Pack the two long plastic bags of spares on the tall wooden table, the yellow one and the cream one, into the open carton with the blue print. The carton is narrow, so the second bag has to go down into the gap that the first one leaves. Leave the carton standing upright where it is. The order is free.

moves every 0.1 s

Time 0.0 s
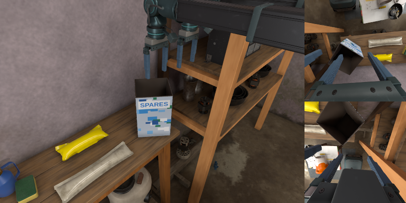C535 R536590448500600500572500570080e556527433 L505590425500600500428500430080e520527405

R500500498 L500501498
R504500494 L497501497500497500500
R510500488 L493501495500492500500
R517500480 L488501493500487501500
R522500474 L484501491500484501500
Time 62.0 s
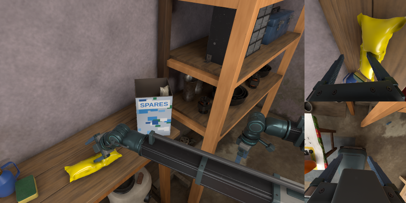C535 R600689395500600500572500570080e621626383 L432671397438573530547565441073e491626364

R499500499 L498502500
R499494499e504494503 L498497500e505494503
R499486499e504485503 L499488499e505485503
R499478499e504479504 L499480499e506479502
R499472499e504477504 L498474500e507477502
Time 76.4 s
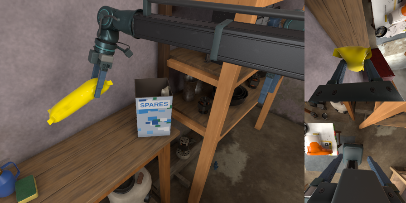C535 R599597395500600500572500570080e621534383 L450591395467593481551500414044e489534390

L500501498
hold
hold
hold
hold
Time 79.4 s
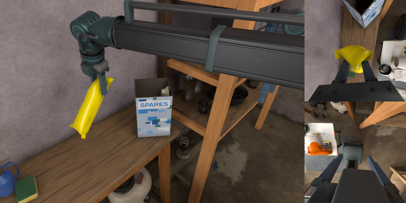C535 R599596395500600500572500570080e621534383 L455593402494595531582523447030e479534368

L509491513516491492490
L510489515516490493490
L511487516515490493490
L512485518515491493490
L513484518516491492490
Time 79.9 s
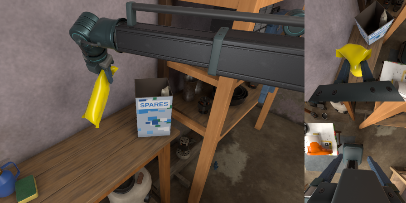C535 R599597395500600500572500570080e621534383 L460586410499584555592523467025e481534363

L514482520516490492490
L515480522516489492500
L516478524516489493500
L517478525516490493500
L519476528516490492500
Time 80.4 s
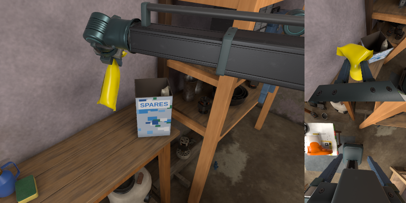C535 R599597395500600500572500570080e621534383 L467576422498568573598517487024e490534363

L521475531516490492500
L524475535516490492500
L527475538515490493500
L529478540513492494500
L530482542511493495500
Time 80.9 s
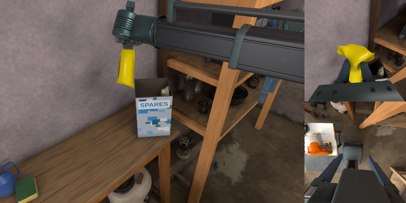C535 R599596395500600500572500570080e621534383 L481562443492546588600504507023e505534372

L531489543507496497500
L531495541504498498500
L526499534
L518500524
L509500511501499500500
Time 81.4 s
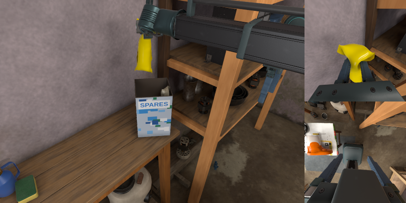C535 R599597395500600500572500570080e621534383 L494559463491541591599500510023e517534387

L503500502
hold
hold
hold
L499501497501500499500
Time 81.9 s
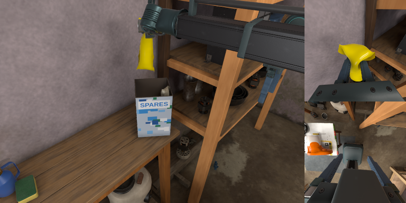C535 R599597395500600500572500570080e621534383 L495559464490541591599501510023e518534388

L499501496
L499501496
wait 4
L500501498500500500500
hold
hold
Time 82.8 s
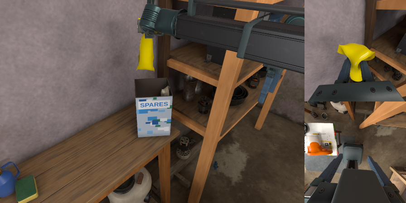C535 R599597395500600500572500570080e621534383 L495559463491541591600500510023e518534388

hold
hold
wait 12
L500501498500499500490
hold
hold
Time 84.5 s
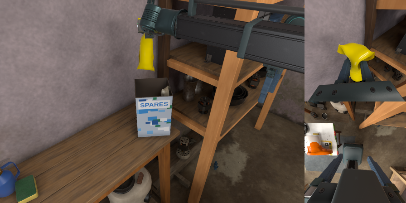C535 R599597395500600500572500570080e621534383 L495559463491541591599500510022e518534388

hold
hold
hold
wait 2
L500501497500500500500
L500501497500500500490
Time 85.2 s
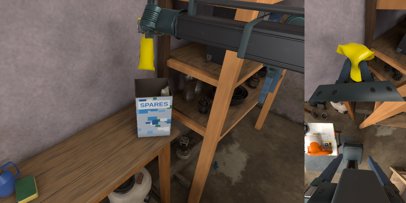C535 R599597395500600500572500570080e621534383 L495559463491541591599500510020e518534388

hold
hold
hold
hold
hold
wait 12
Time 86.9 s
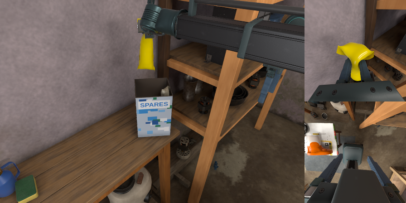C535 R599597395500600500572500570080e621534383 L495559463491541591599500510018e518534388

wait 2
R500501498 L500502498
R500504498e505504505 L500505498e504504506
R500509498e505509505 L500510498e504509506
R500515498e505514505 L500515498e504514506
R500520498e505519505 L500520498e504519506
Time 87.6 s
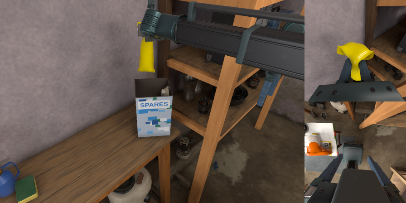C535 R599600395500600500572500570080e621537382 L495563463491541591599500510018e518537388

R500524498e505522505 L500525498e504522506
R500528499e505523505 L500529498e504523507
R500530499e505523505 L500530498e504523507
R500530498e505523505 L500529498e504523507
R500530498e505523504 L500528498e504523506
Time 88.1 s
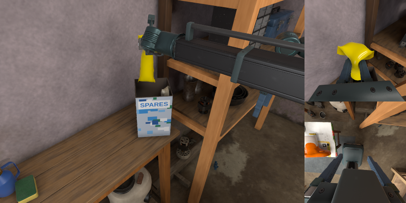C535 R600613395500600500572500570080e621550383 L495577463491542590599500510018e518550388

R499530498e505523504 L500527498e504523506
R499529498e505523505 L500526498502501500500e504523506
R500529498e505523504 L500526498e504523505
R500531498e506523504 L500528498e505523506
R500530499e505523505 L500528498e505523506
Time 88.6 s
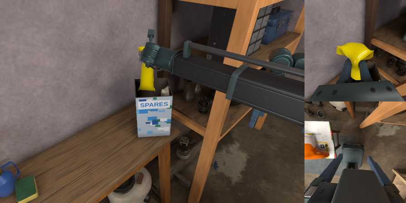C535 R599626395500600500572500570080e621562383 L495590463491543590600500510018e517562388

R500530499e505523505 L500527498e506523505
R500529498e505523504 L500525498e506523505
R500529498e505523504 L500526498e506523505
R500529498e505523504 L500527498e505523505
R500529499e505523504 L500527498e505523505
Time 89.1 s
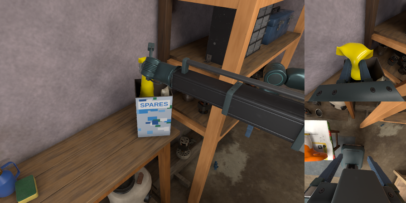C535 R599637395500600500572500570080e621575383 L495601463491542590600500510018e517575388

R500530499e505523504 L500527498e506523505
R500530498e505523504 L500527498e505523505
R500529498e505523504 L500526498e505523505
R500526498e505523504 L500523498e505523504
R500521499e505521504 L500518498e506521503
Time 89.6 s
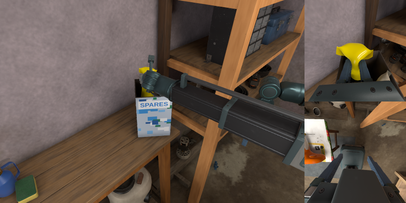C535 R599650395500600500572500570080e621587383 L495613463491542590600500510017e518587388

R500513499e505513504 L500512498e505513504
R500505499e505505504 Le505505505
Re505501504 L500502498500500500490
R500500498
hold
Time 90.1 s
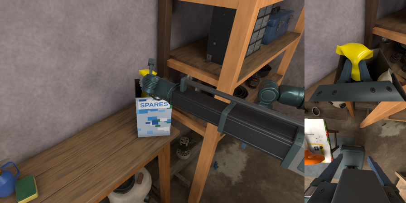C535 R599653395500600500572500570080e621590383 L495616463491541591600500509016e518590388

hold
hold
hold
L500501498500500500493
L500501498500499500494
